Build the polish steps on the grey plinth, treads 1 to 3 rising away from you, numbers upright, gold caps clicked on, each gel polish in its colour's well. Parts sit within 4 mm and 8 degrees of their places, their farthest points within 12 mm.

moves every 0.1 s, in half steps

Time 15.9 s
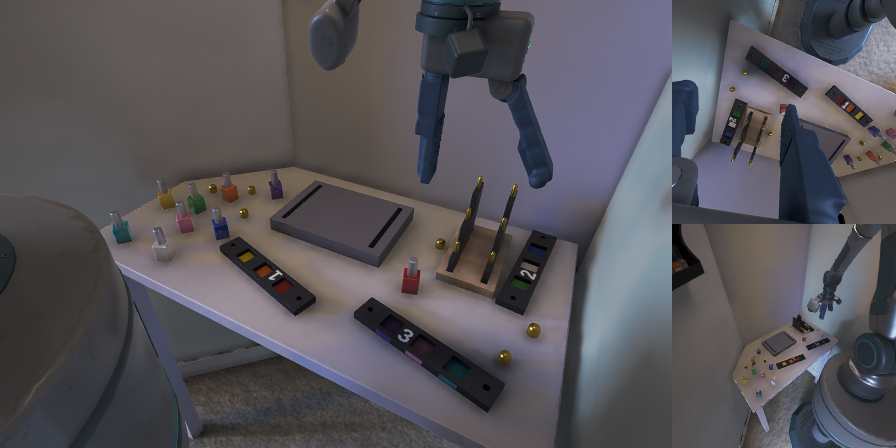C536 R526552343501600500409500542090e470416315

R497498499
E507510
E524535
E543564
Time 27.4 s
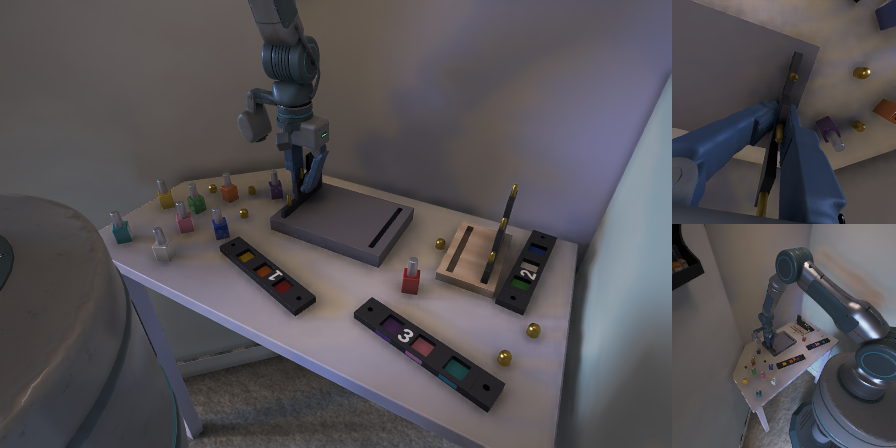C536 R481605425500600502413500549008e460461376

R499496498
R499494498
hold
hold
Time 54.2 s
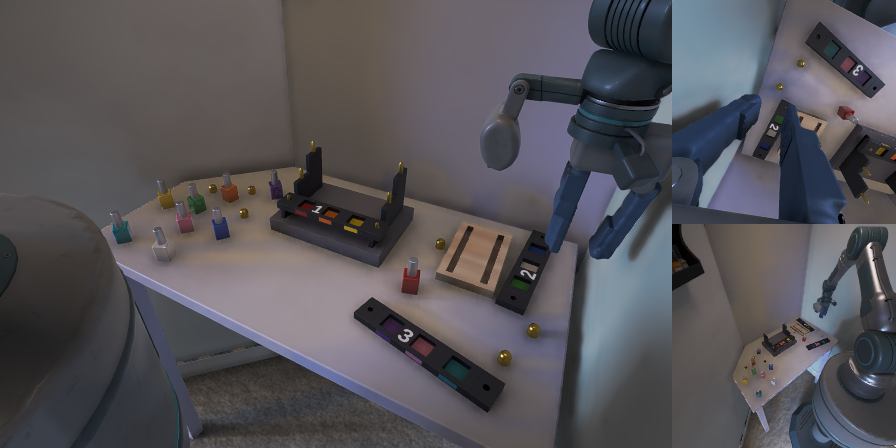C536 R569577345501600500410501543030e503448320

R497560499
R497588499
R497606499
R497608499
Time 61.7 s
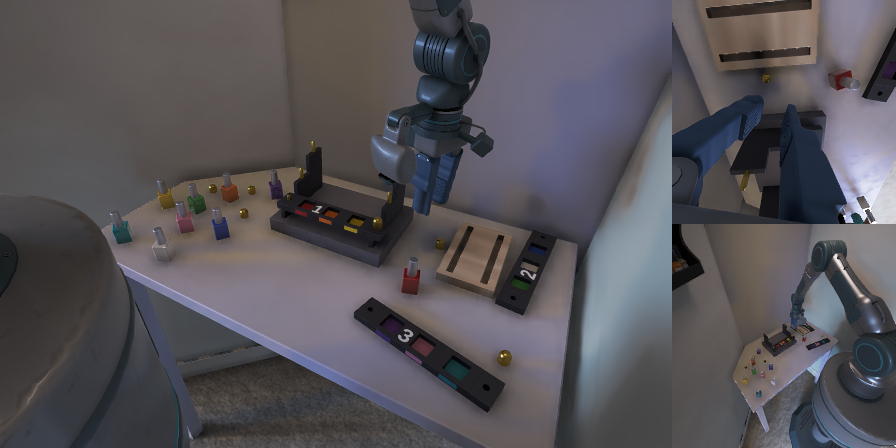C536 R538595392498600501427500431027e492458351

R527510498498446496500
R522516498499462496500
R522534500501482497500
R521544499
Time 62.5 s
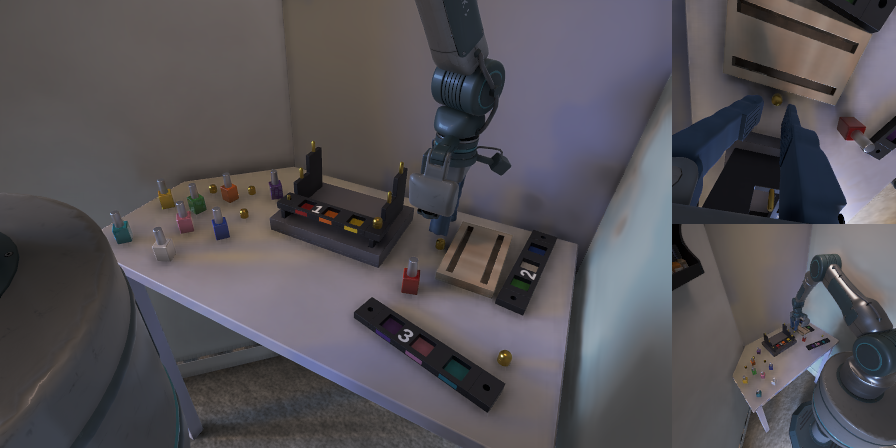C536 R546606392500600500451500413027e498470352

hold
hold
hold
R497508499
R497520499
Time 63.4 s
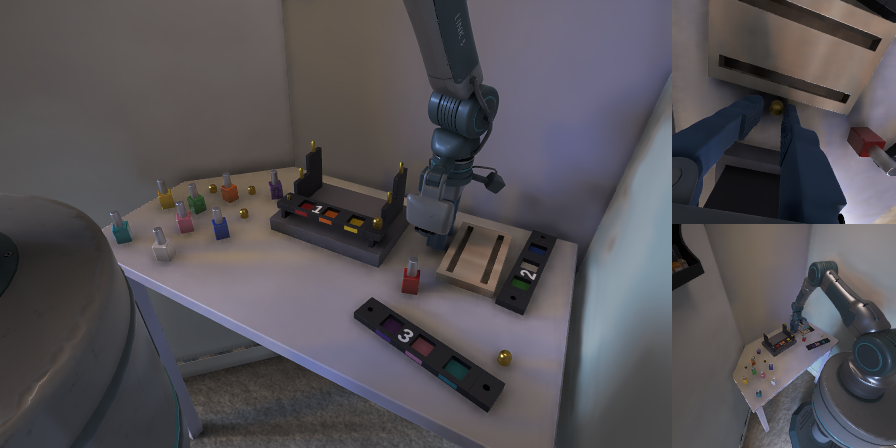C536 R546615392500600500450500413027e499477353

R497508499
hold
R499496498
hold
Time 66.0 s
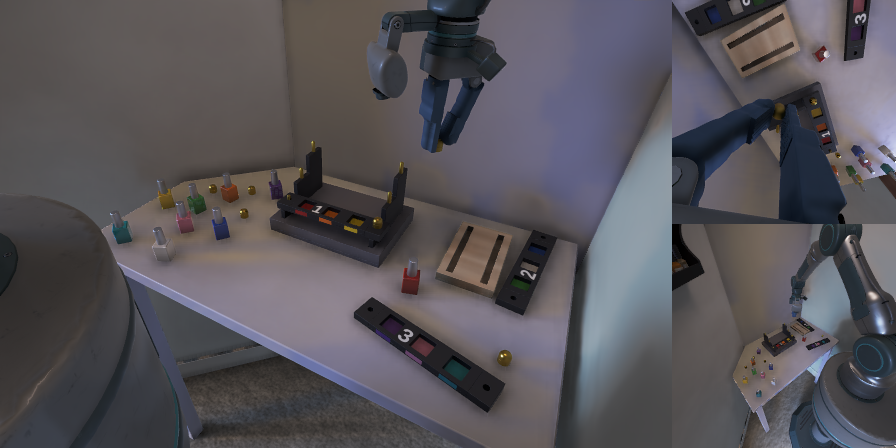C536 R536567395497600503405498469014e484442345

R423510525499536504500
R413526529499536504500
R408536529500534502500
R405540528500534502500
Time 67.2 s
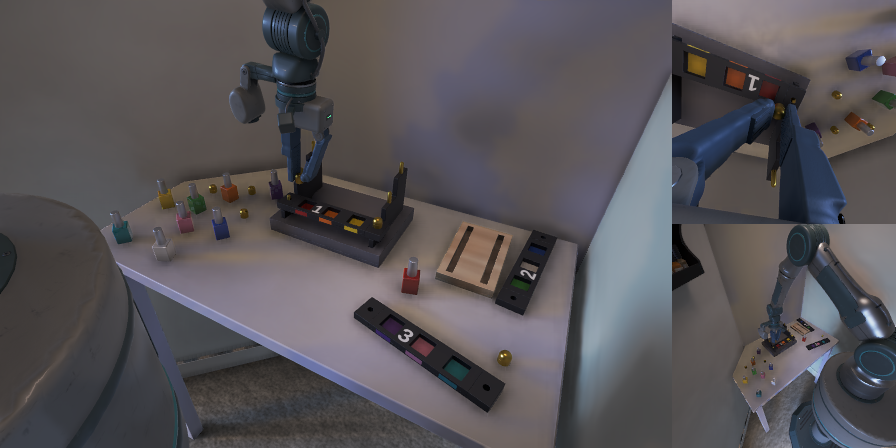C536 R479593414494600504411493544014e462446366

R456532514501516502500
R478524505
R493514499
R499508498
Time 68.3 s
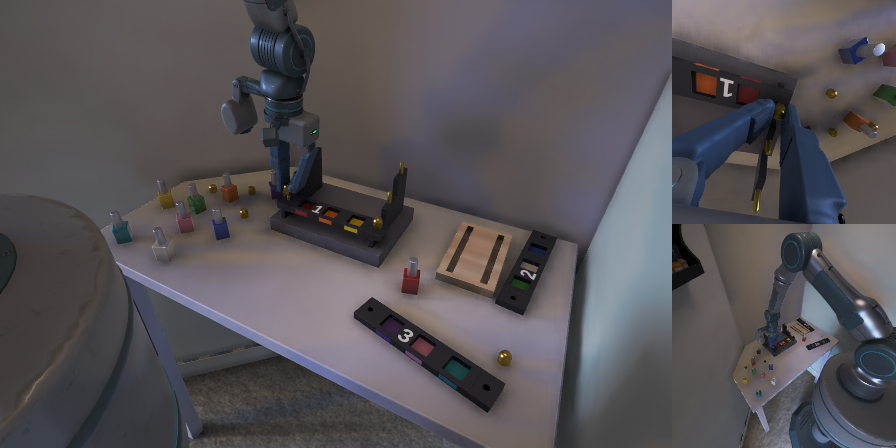C536 R475598416493600505413492548014e460451370

hold
hold
R499504498
R501508497500502500500
R501510497
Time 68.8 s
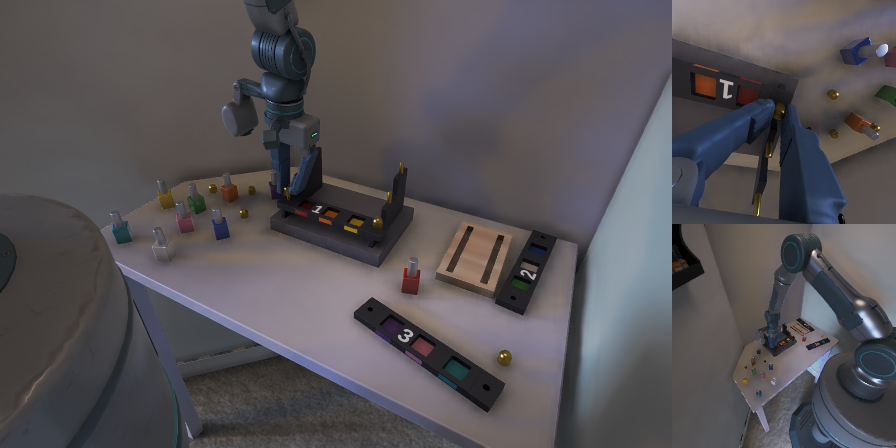C536 R475599415493600505413492549014e460452371

R499508498
R499512498
R499516498
R499520498
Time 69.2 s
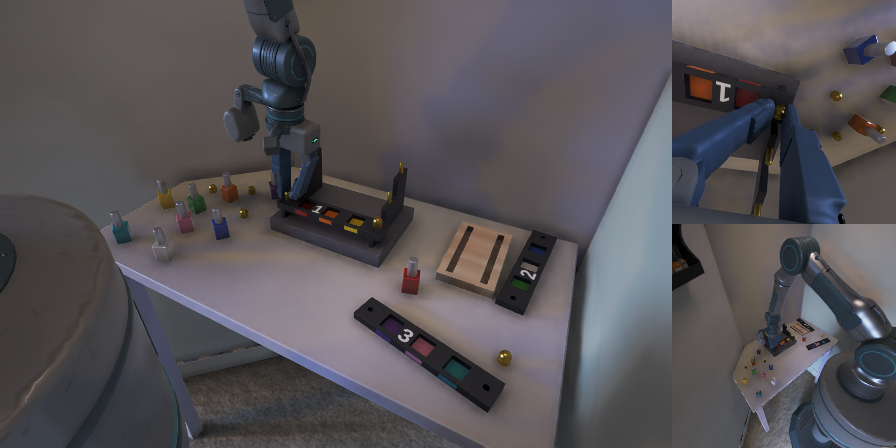C536 R475602415493600505413492549014e461454372

R499524498
R499514498
R499504498
R499502498
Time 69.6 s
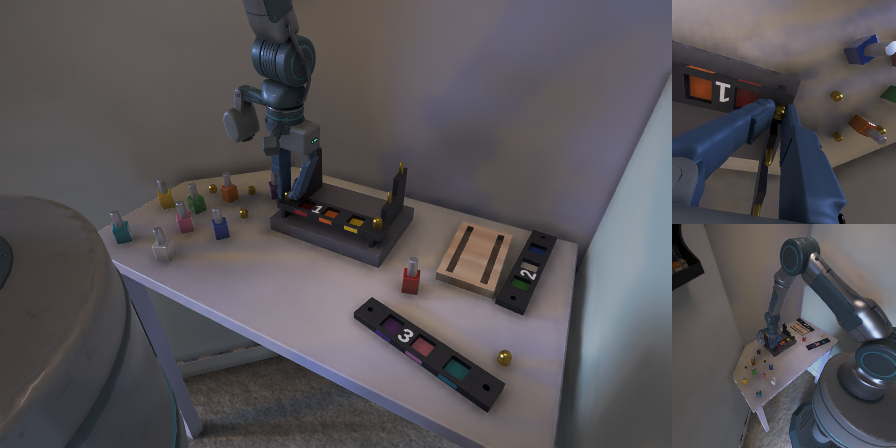C536 R475602415493600505413492549013e461454372

hold
hold
R499498498500500500500
hold
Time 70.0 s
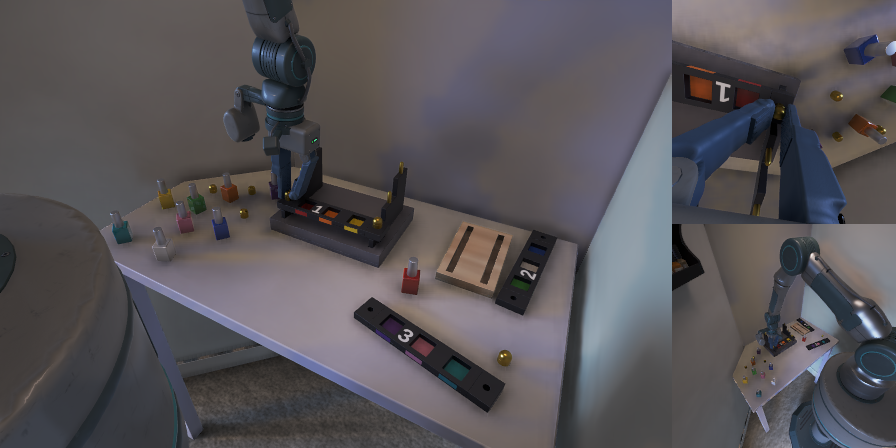C536 R475602415494600504413492549014e461454372

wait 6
R499498498500500500513
hold
hold
hold
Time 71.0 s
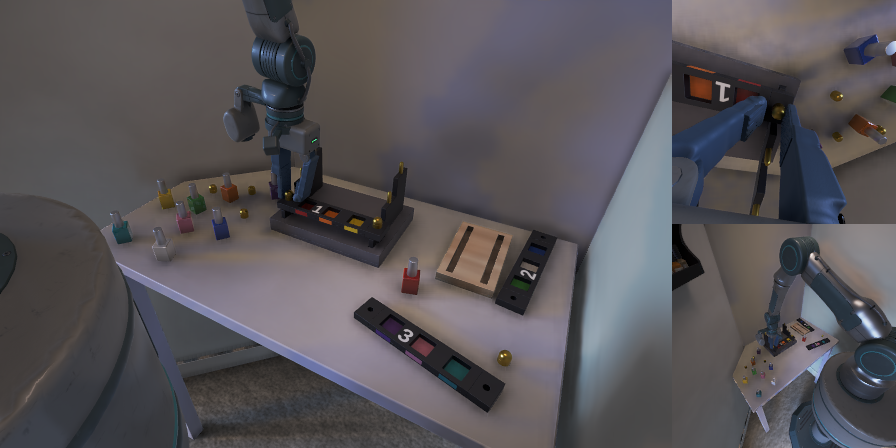C536 R475602416494600504413492549027e461454372

R499494498
R497484499
R499472498
R507466489500498500500
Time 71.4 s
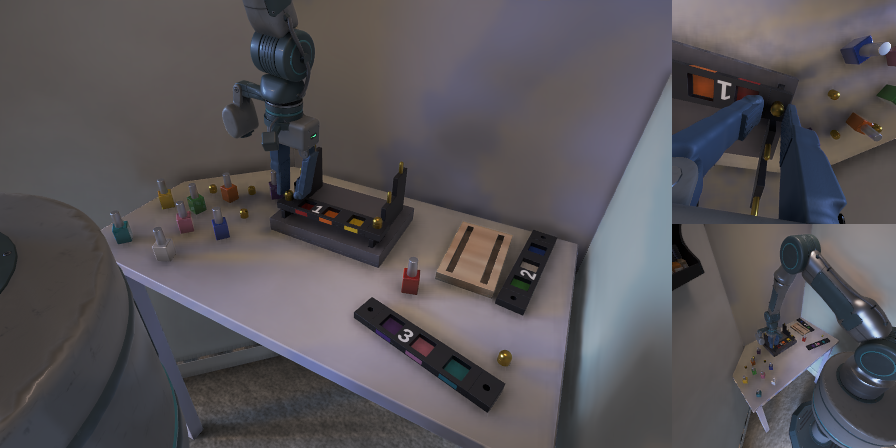C536 R475600416493600504413492549027e460452371

R525468474499494498500
R549476452499490498500
R568484436499488498500
R578492428498486496500
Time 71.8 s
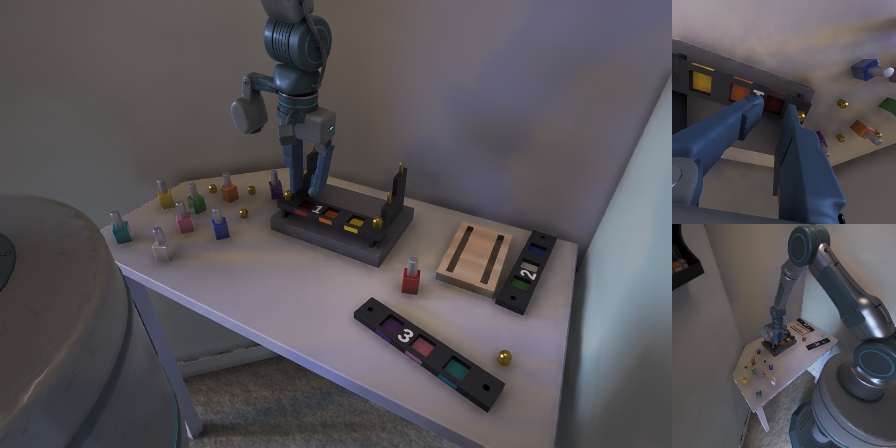C536 R484594407494600504410493544027e465447365

R580498426498486496500
R578500425498488496500
R577500426498488496500
R576500427498488494500
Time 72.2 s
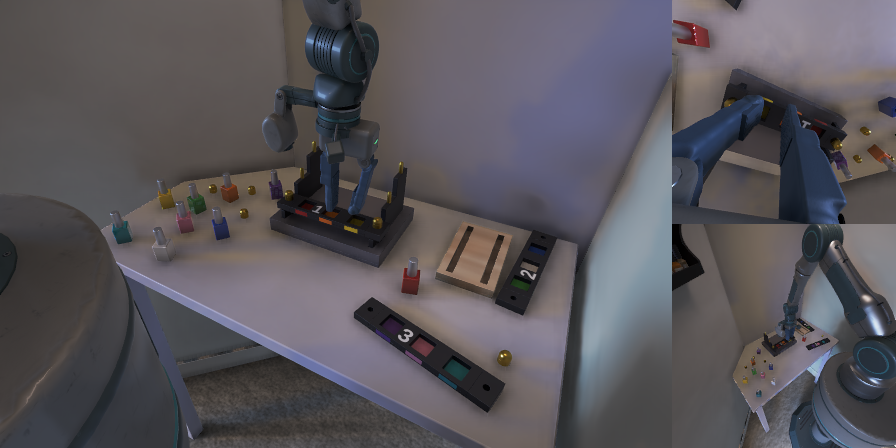C536 R501594391496600503406496535027e476446356

R577500427498488494500
R576500427499488496500
R574502428499486496500
R568506434497488497500
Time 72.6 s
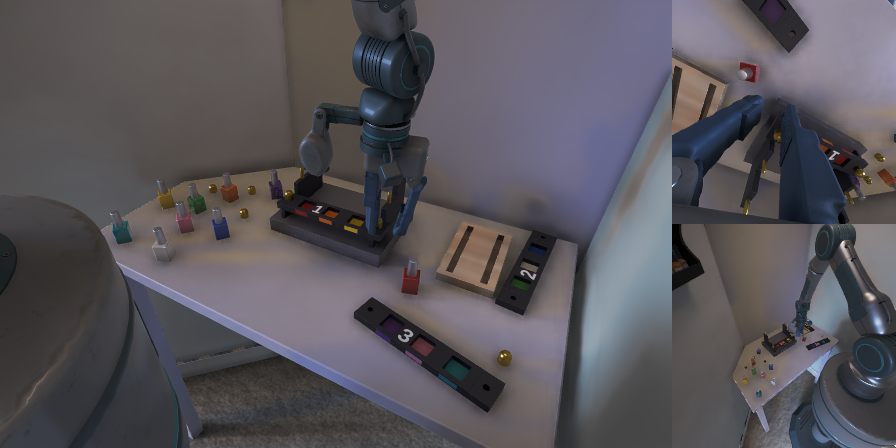C536 R518595376498600502403498526027e487446346

R558508445497490497500
R539510464497494497500
R516510480
R505506493
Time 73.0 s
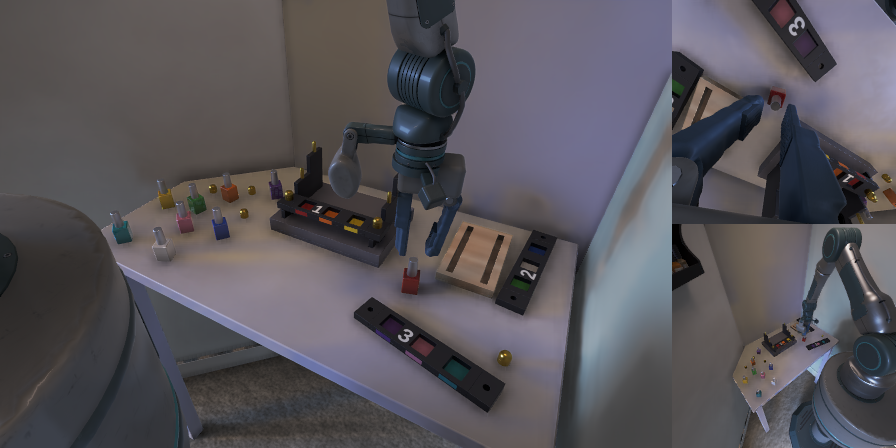C536 R527598367500600500402500521027e492449342

R502502498
R502498498
hold
hold
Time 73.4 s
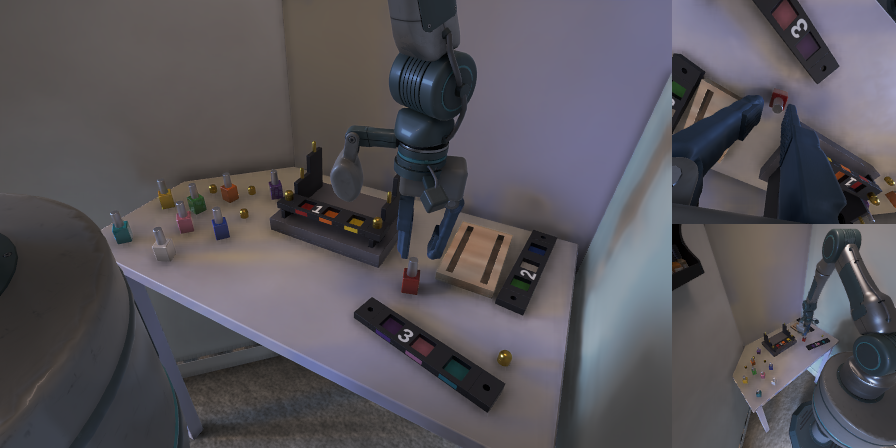C536 R528598367500600500402500521027e493449342

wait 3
R496498501
R496496501
hold
hold
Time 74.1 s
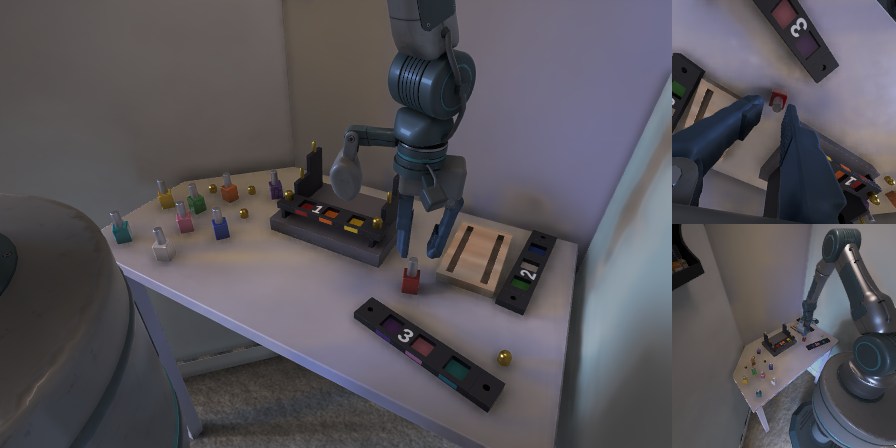C536 R528598367500600500402500521027e493449342

hold
R498510498502498500500
R498524498
R500536498
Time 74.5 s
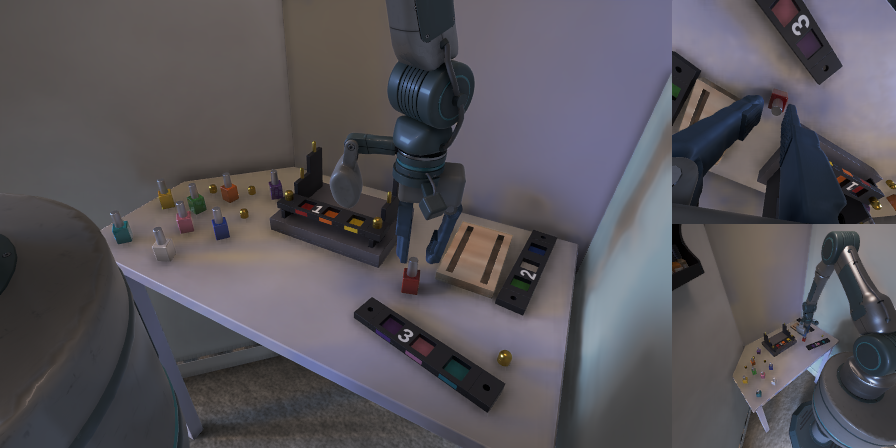C536 R528602367500600501402500520027e494451342

R500538498
R500532498
R498522498
R498510498
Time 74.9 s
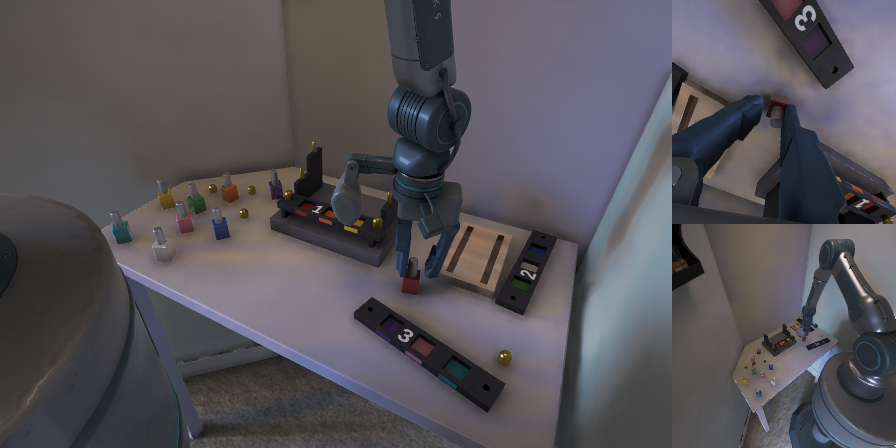C536 R528608367500600501402500520027e497457344

hold
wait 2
R498498498500500498482
hold
hold
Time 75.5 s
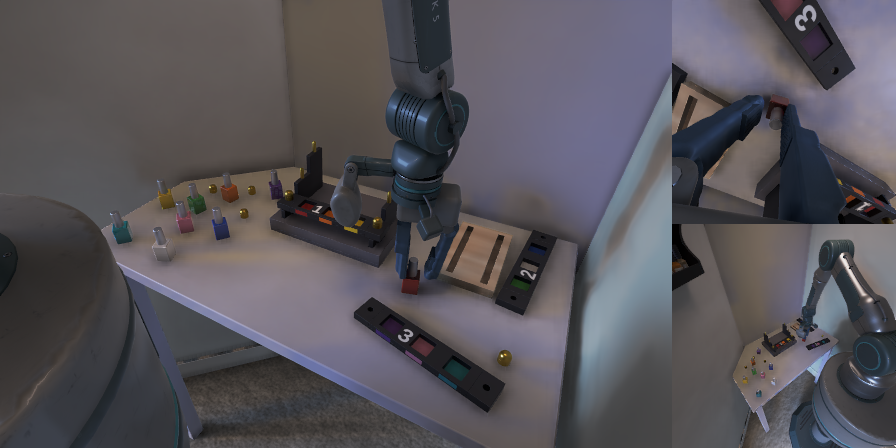C536 R528609367501600500402501520023e497457344

hold
hold
hold
R498486500
R498468500500502502500
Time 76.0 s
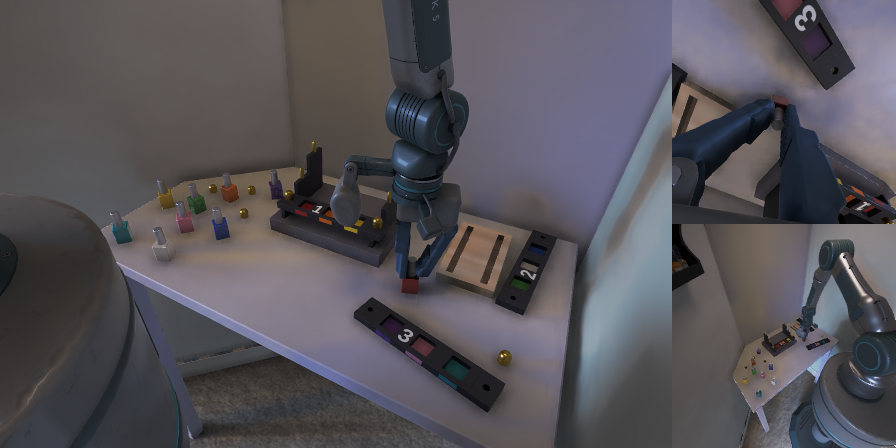C536 R528608367501600500402501520014e496457344

R489444506500506502500
R475420518500512502500
R457414538500516502500
R438430557500516502500
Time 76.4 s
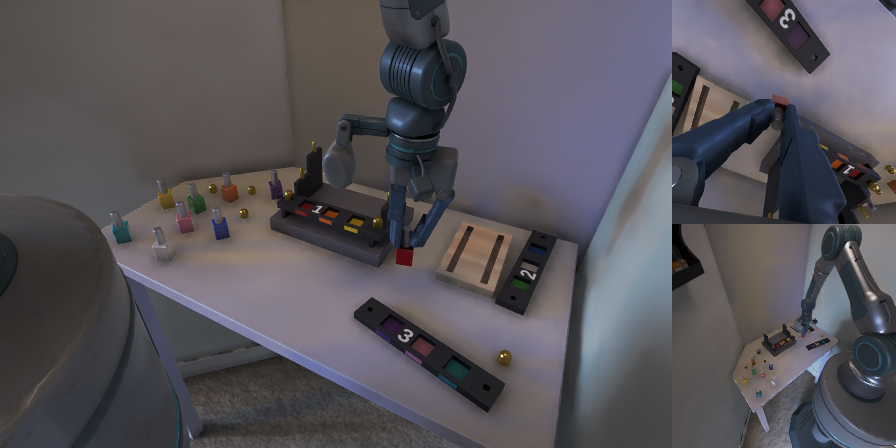C536 R524594371500600501404499528014e489445343

R426458567501514502500
R419478574501514502500
R416490576501514504500
R416494577501512504500
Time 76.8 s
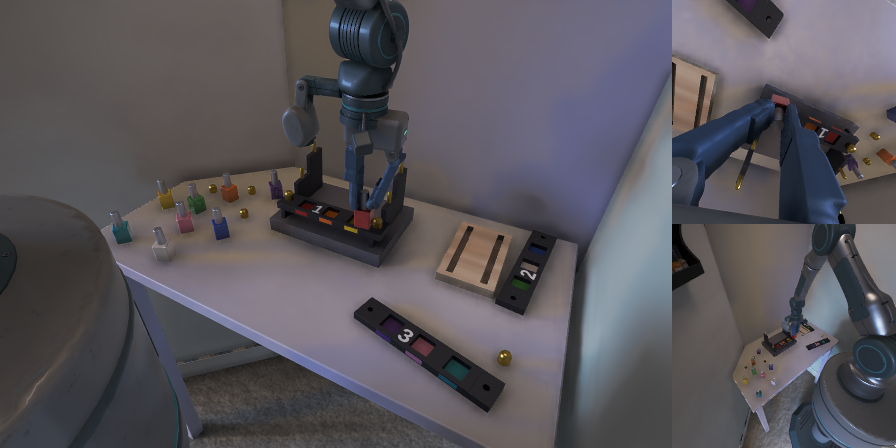C536 R507588387499600501408498538014e477441351

R417496577503512501500
R418500577503512501500
R423504571502512504500
R434508561502510504500
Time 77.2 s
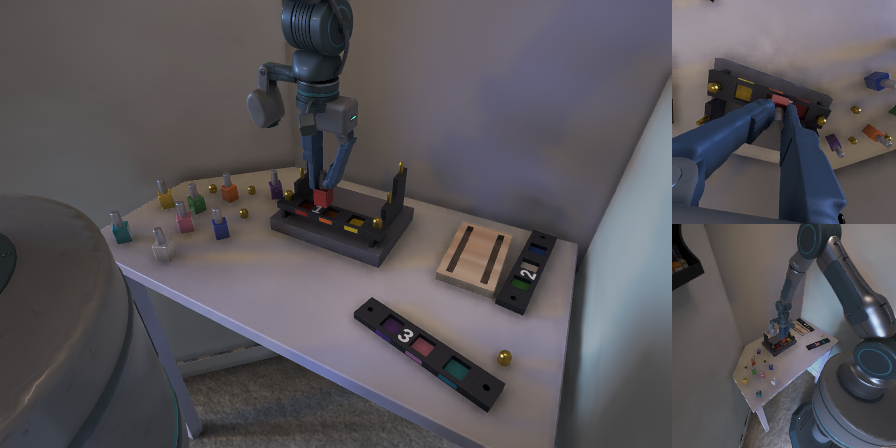C536 R490588403497600502411497546014e466442360

R454512542501506502500
R477514520
R494512506
R500508500
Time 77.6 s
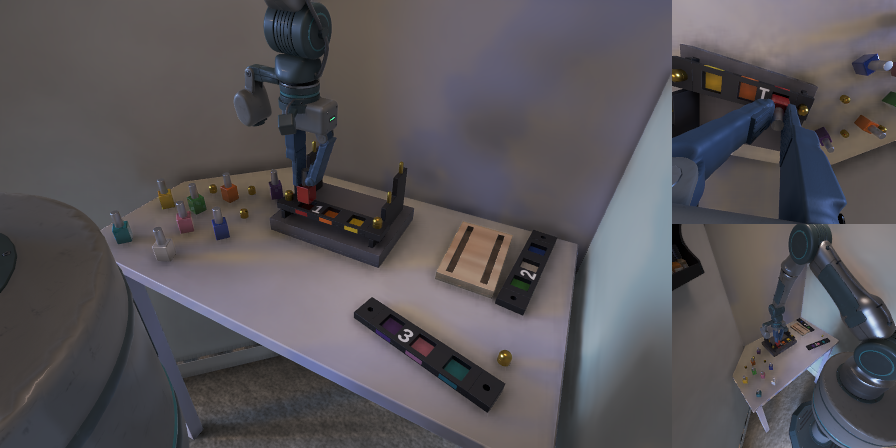C536 R484591409497600502413496549014e463445365

R499502498
hold
hold
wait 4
R501498497
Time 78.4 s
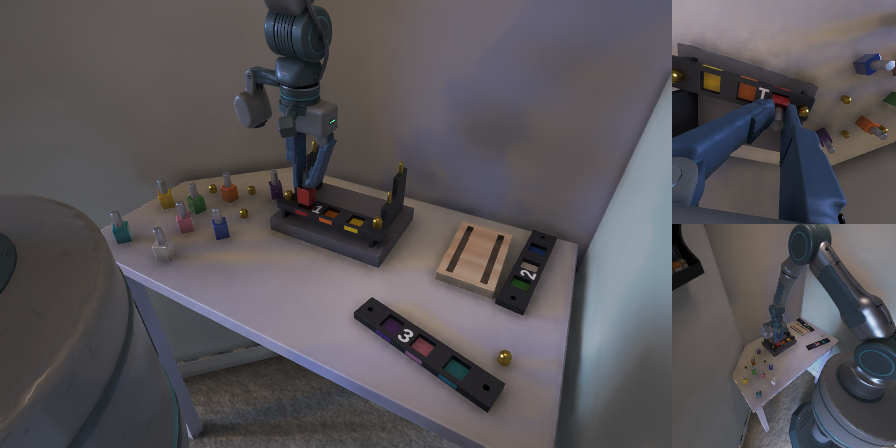C536 R484592409497600502413496549014e463446365

hold
hold
hold
R499500498
R497504499502500499500
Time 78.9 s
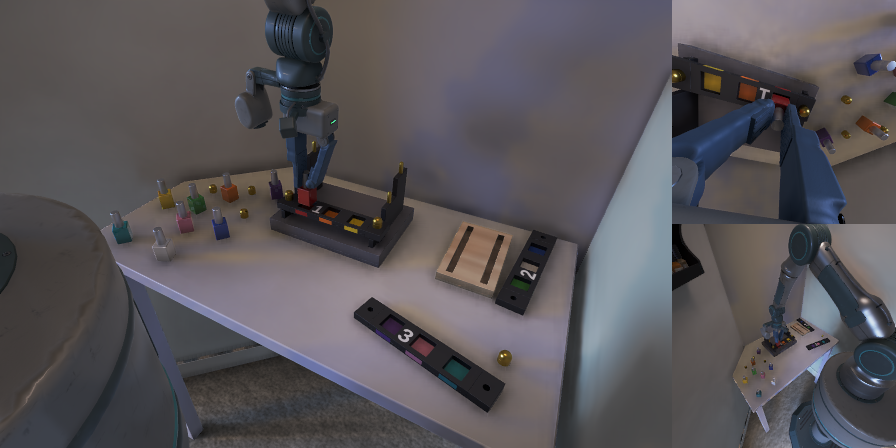C536 R484592409497600502413496549014e463446365

R497508499
R499508498
R499508498
R499508498
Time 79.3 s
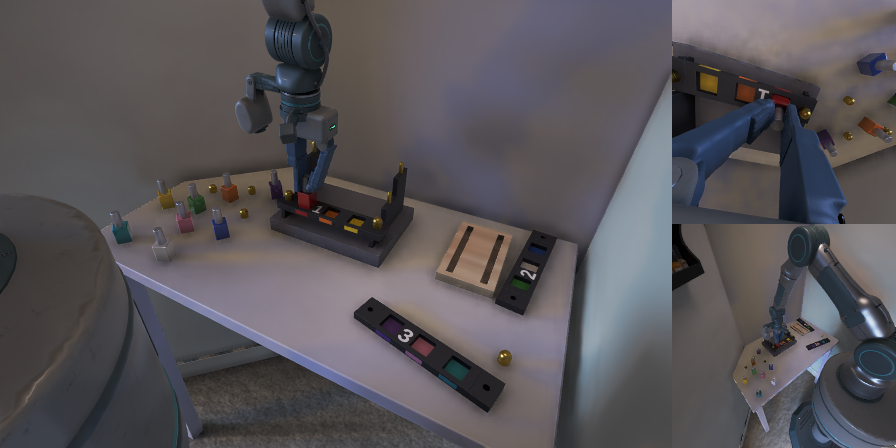C536 R484594409497600503413496549014e464448366

R499510498
R499506498
R499502498
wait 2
R499498498
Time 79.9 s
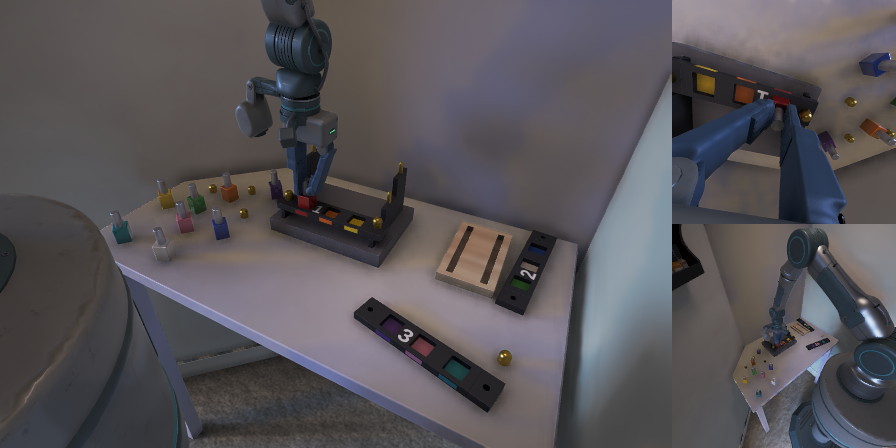C536 R484596409497600503413496549014e464449367

hold
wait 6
R499498498500500500540
R499498498500500500540
R499498498500500500540
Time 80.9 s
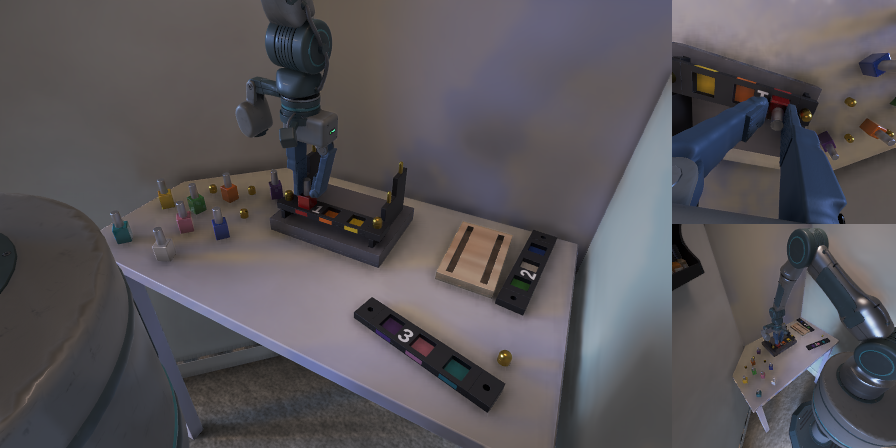C536 R484596409497600503413496549033e464449367

R499498498500500500535
hold
hold
R499494498
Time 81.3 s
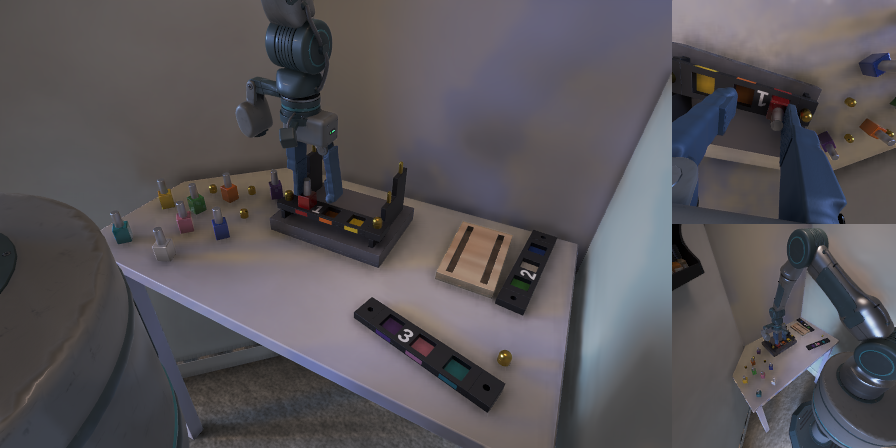C536 R484596409497600503413496549057e464449367

R497480499
R496464500
R501452497502502499500
R516452491
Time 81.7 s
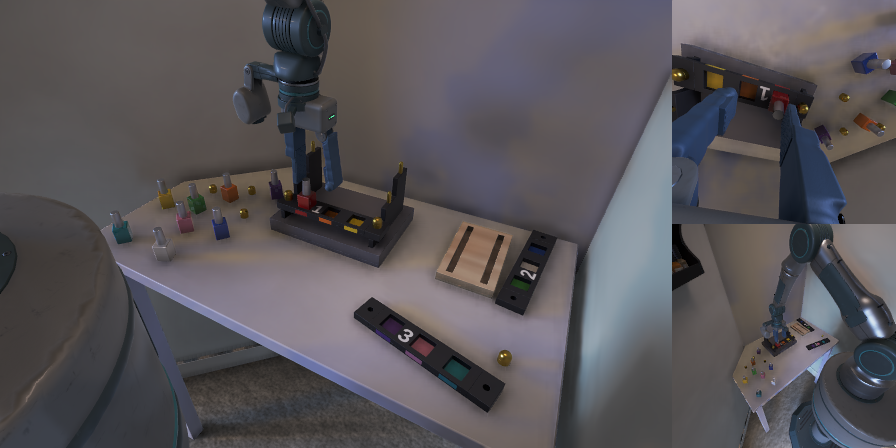C536 R484589409497600503413496549057e463444364

R548462480501502497500
R579476469502502496500
R597488461502504496500
R603496459502504496500
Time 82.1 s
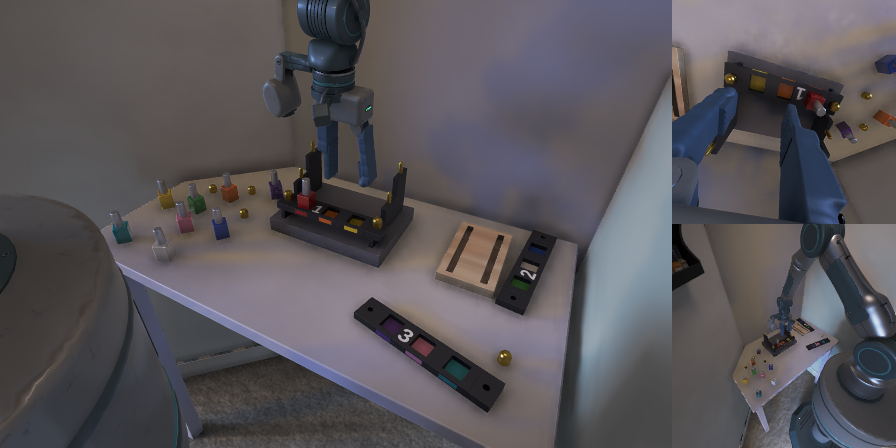C536 R499585404499600505414497551057e469441357

R605502462502504496500
R606506467502504496500
R607512473502504496500
R607514476502504496500
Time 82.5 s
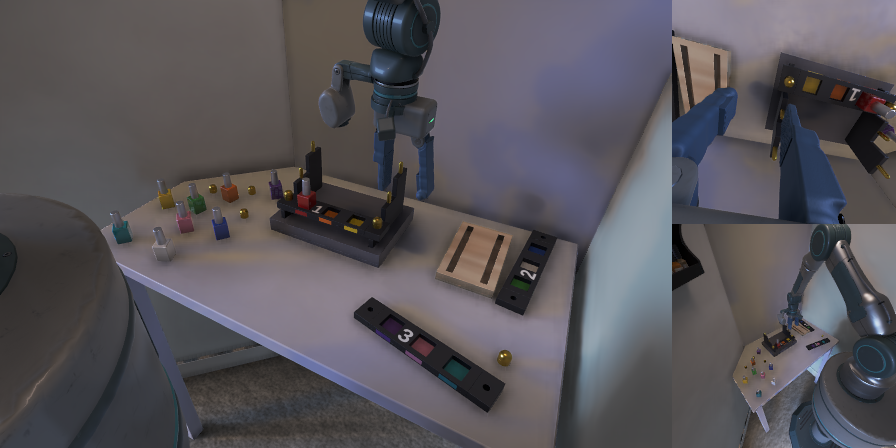C536 R525587396501600507415497553057e482446351

R606518481501504494500
R606520485503504493500
R605524489
R607526492502504496500
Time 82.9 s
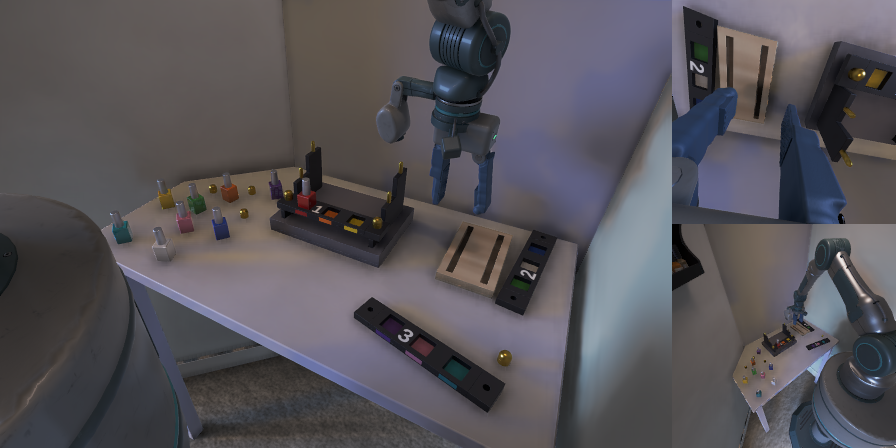C536 R548592393504600508416498555057e493456348

R606528497504504495500
R605528499504504495500
R604530500503504493500
R602534500503504493500
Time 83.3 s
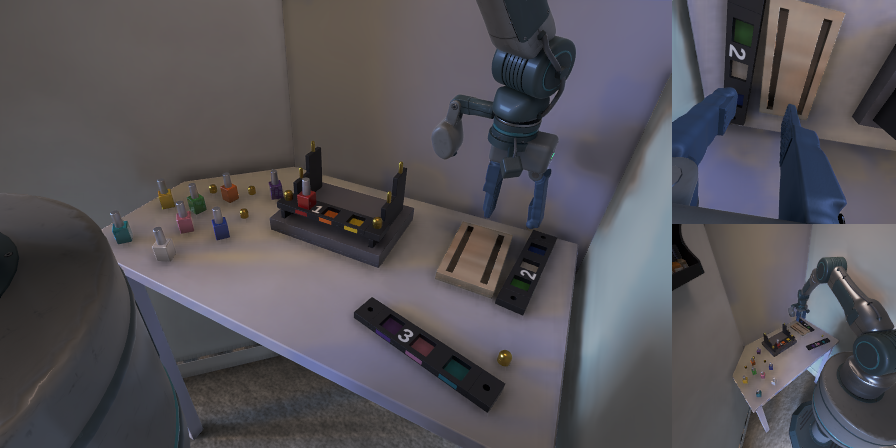C536 R571599393506599510418499557057e504473345

R593536501504504495500
R579532501
R550524501502502496500
R524516502
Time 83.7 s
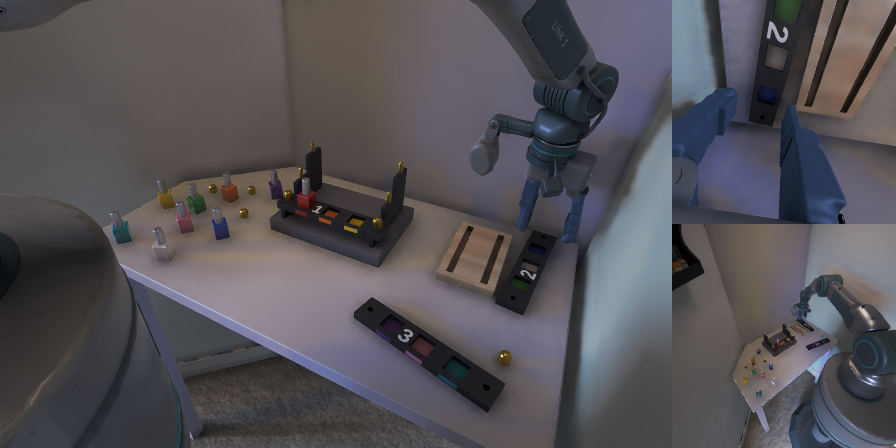C536 R586605393508599512419499559057e510492343

R508508501
R503504500
hold
hold
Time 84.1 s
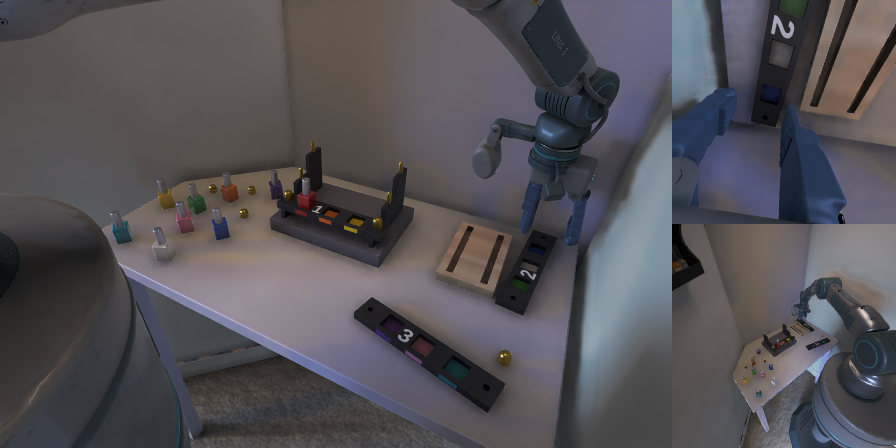C536 R587607393509599512419500559057e510496343

hold
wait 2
R496496498
R494494499
hold
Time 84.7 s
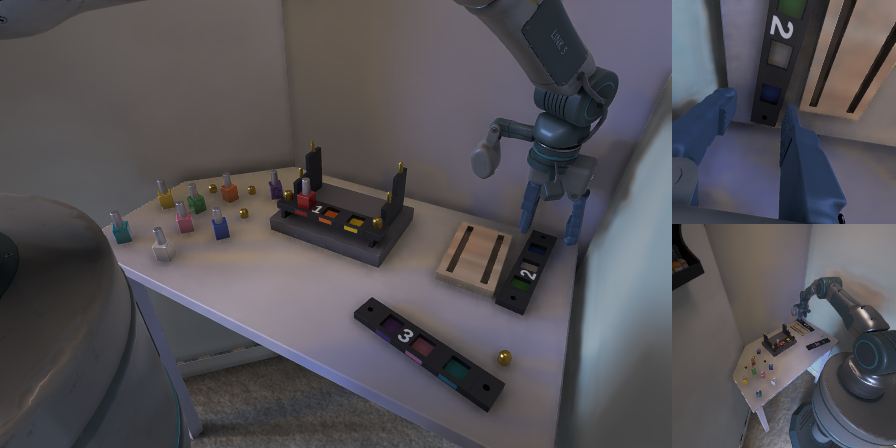C536 R587606393509599512419500559057e510495343

hold
hold
R496508498
R496520498
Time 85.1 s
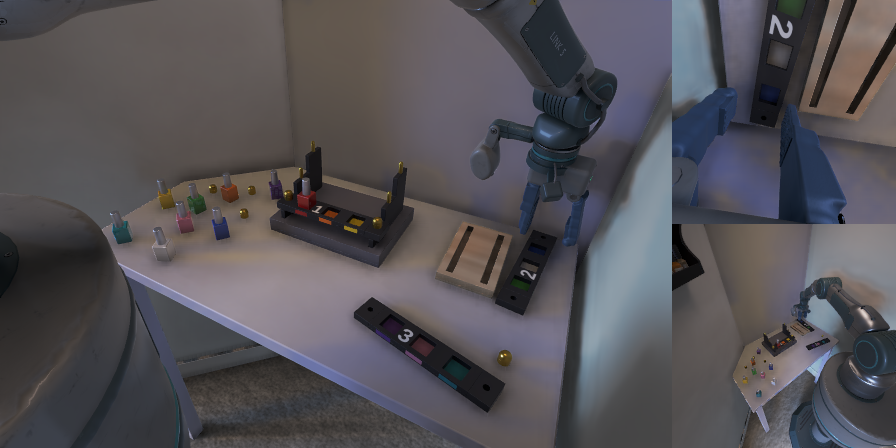C536 R587608393509599512419500559057e510496343

R498534497
R500538497
R499534498
R499520498
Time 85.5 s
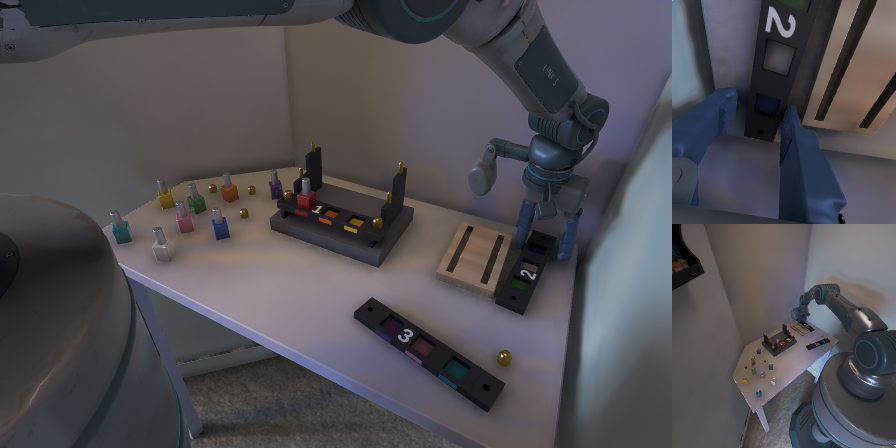C536 R587615393508599512419500559057e510504343

R498506497
hold
R496498498
hold
R497498500500500500460
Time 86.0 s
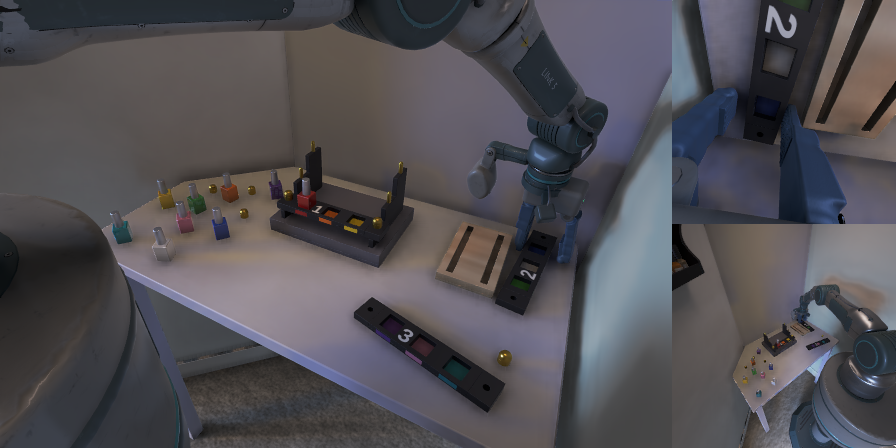C536 R587616393509599512419500559057e510505343

R497498500500500500460
R497498500502500499460
R496498498502500499460
R496498498500500500490
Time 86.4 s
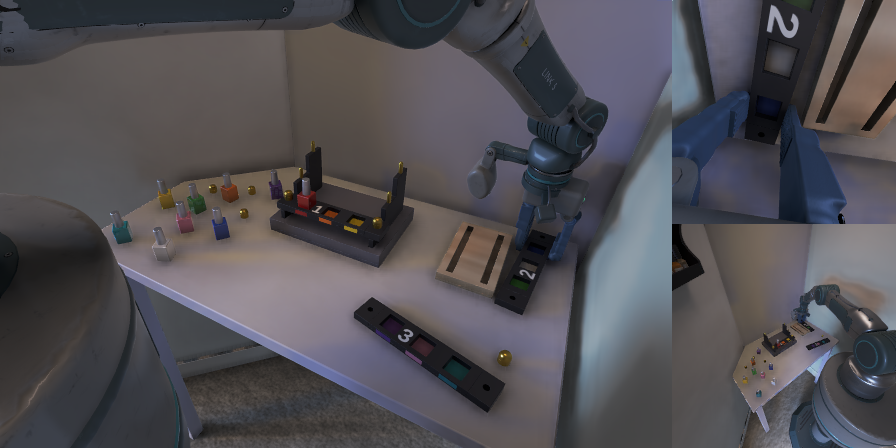C536 R587616393509599512419500559043e511505343

R496498498500500500490
R496496498500500500490
R496480498
R494458499
